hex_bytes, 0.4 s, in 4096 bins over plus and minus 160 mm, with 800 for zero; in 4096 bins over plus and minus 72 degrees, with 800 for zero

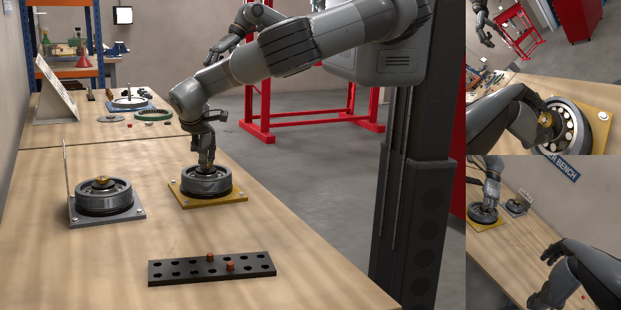R -31 225 1639, 0 100 0, -88 0 -47, 71, tips 17 3 124, 28 90 125, 6 90 125, -13 40 67. L -71 402 1207, 1 100 1, -17 1 -98, 26, tips 17 -24 123, 25 -68 125, 6 -66 125, -13 -40 64. Camera 492, 0 30 95, 100 0 0

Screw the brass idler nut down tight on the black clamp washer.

8007FF80080080080043C8008008008008008008008008008008008008027FD8047FC800C6AE158067F17FD7FF80B7F48008008007FF7FF7C5
